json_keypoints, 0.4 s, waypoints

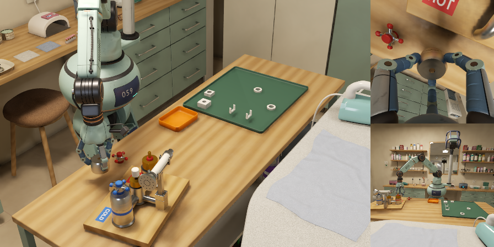R 374 -441 76, 0 0 -100, 6 -100 0, 52, tips 0 -33 147, 29 17 147, -31 17 146. Base. Camera 1329 -1264 996, -51 67 -54, 81 59 -2
{"arm": {"points": [373.4, -442.0, 196.2, 371.6, -405.7, 76.4, 375.8, -477.2, 76.0], "thumb": [0.0, -33.4, 146.5], "index": [28.5, 16.8, 146.5], "middle": [-30.5, 17.1, 146.3]}, "base": [0.0, 0.0, 0.000]}

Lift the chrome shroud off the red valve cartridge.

{"arm": {"points": [372.9, -441.7, 153.6, 371.5, -413.1, 33.6, 374.8, -470.0, 33.6], "thumb": [0.0, -19.5, 142.5], "index": [11.8, 6.8, 139.7], "middle": [-14.0, 7.7, 140.4]}, "base": [-0.1, 0.0, 0.000]}
